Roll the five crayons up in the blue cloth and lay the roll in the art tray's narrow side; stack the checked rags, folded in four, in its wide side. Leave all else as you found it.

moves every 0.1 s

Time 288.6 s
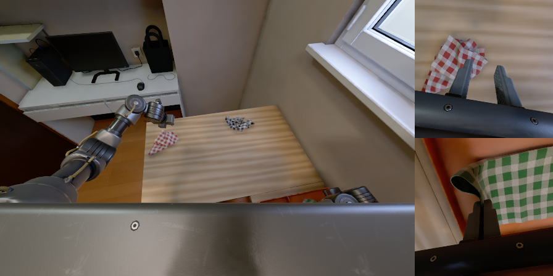C558 R645690272507600503517501402003e570642238 L443664379502591540600501493033e402610303 E500558

R505472470501501495500
R505477469500501496500
R505485470500501496500
R505498471500501498500
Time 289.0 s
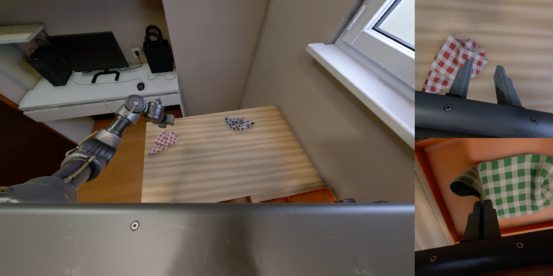C558 R647679259514599504516502401003e567642234 L443664379502591540600501493033e402610303 E500558

R504509472500502500500
R504517474499502502500
R504522474499501503500
R505524474500500503500
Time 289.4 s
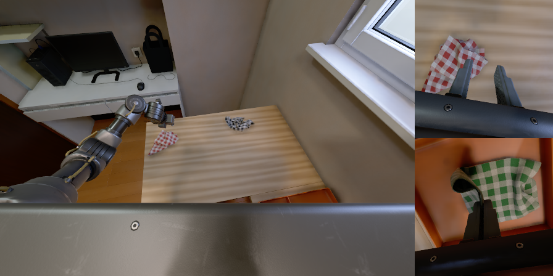C558 R648684249513599504514502401003e566642237 L443664379502591540600501493033e402610303 E500558

R504524474501500504500
R503523475502500504500
R503523476502500504500
R502519481502500504500
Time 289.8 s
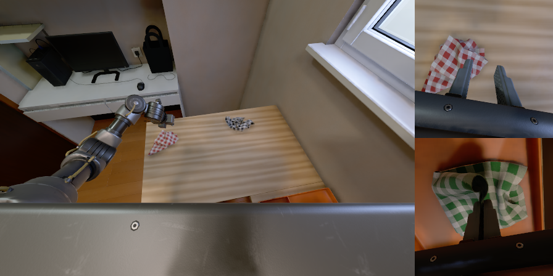C558 R650695237506600507514506401003e569642244 L443664379502591540600501493033e402610303 E500558

R502513487501500504500
R501506493501500502500
hold
hold
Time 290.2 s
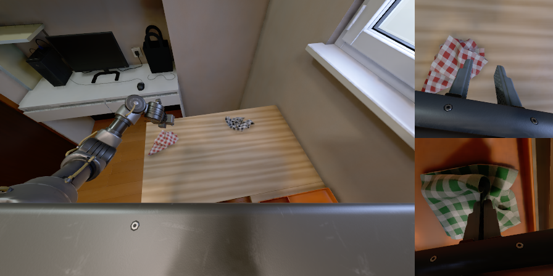C558 R650698234503600509514508401003e573642245 L443664379502591540600501493033e402610303 E500558

hold
hold
hold
R500504495501500501500
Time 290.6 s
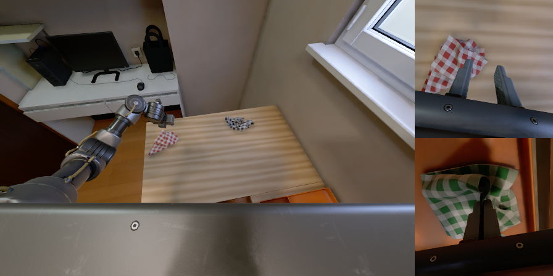C558 R650698234503600508514508401003e573642245 L443664379502591540600501493033e402610303 E500558

R500508490502500502500
R501510486503500502500
R501512485503500502500
R501511487502500502500
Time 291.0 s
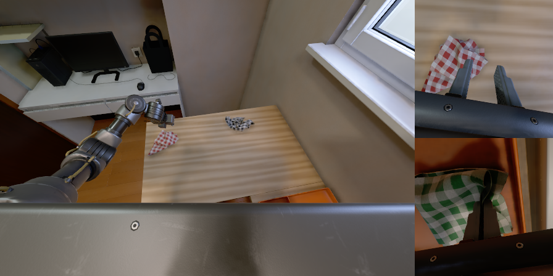C558 R650703228500599513514513402003e577641247 L443664379502591540600501493033e402610303 E500558

R501509489501500502500
R501506492
R500505494501500501510
R500504496500500501506
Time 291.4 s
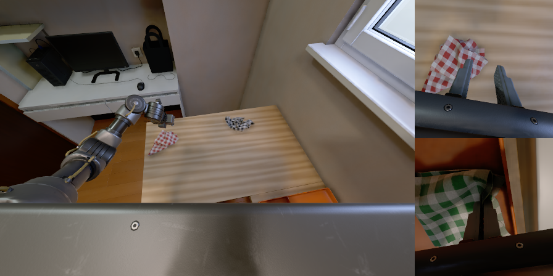C558 R651705225498599514514514402009e580641246 L443664379502591540600500493033e403610303 E500558

R500503498
R501501500500500500500
R500500500
hold
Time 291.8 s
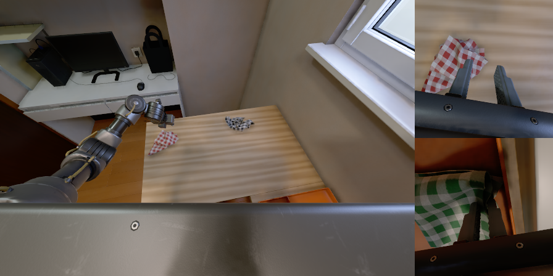C558 R651706225498599514514514402013e580641246 L443664379502591540600501493033e402610303 E500558

R500499500500500500506
R500500500500500500507
R500500500500500500510
R500500500500500500507
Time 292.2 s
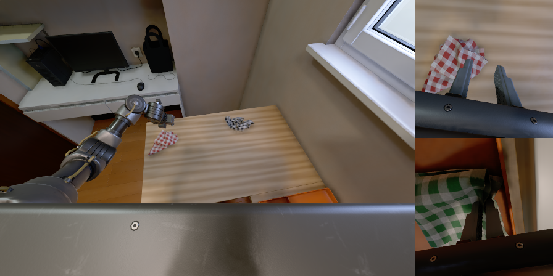C558 R651705225498599514514514402011e580641246 L443664379502591540600501493033e402610303 E500558

hold
hold
R500500499500500500504
hold
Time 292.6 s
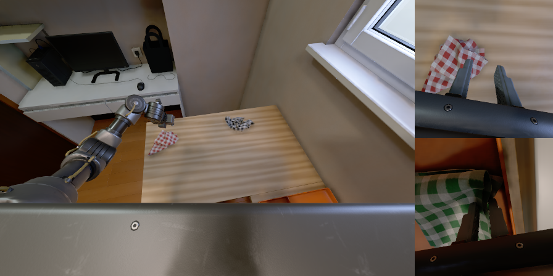C558 R651705225498599514514514402016e580641246 L443664379502591540600501493033e402610303 E500558

R500498499500500500507
R500489499498500499500
R499481499497500498503
R499476498496500498500
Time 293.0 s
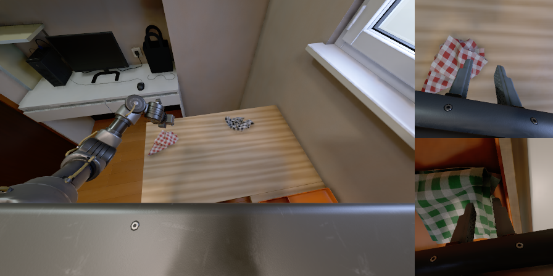C558 R650700225500599511514511402026e578641245 L443664379502591540600501493033e402610303 E500558

R498478498497500498500
R499486499
R500495500
R501500500500500500500
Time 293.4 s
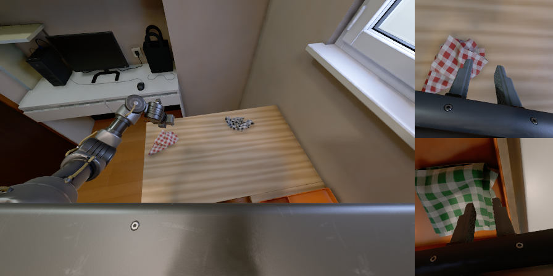C558 R650695224501600509514509401026e576642243 L443664379502591540600501493033e402610303 E500558

hold
hold
R498497505499497499500 L497501498499502501500
R496494511499494497503 L494503495498504501503
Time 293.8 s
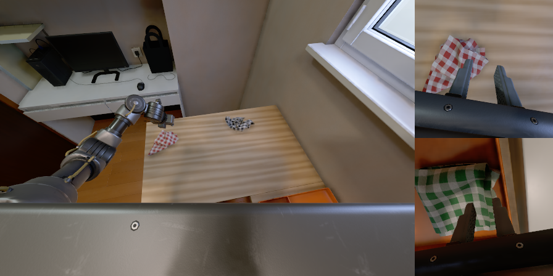C558 R650695226502600508517508402026e575642243 L443664379502592540600501492033e402609303 E500558

R493491519498492496500 L489506490496506502500
R491488527498490496500 L485510487496507502500
R487486535498489496500 L481512484495507502500
R485484540498488495500 L479513482495508502500
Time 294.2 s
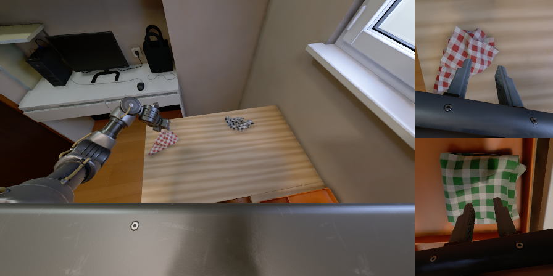C558 R647691235506600506529504404029e567642243 L437667374503594535599503483036e398609301 E500558

R483484544498487495500 L477513481495508502500e479493493
R483484545498487495500 L477515481494508502500e477491493
R483487544498487495500 L477515482494508502503e479489495
R483489543499488495500 L479515483495508502500e482491495
